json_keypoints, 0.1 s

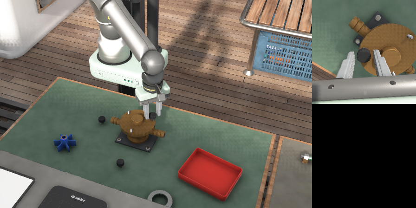R 441 354 117, 0 0 -100, 71 -70 0, 35. Camera 1408 740 1081, -70 -27 -66, -37 93 1
{"arm": {"points": [441.3, 354.2, 237.0, 421.7, 373.4, 117.0, 461.0, 334.9, 117.0]}}

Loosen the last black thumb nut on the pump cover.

{"arm": {"points": [441.0, 354.3, 236.2, 430.3, 379.5, 116.2, 451.8, 329.0, 116.2]}}
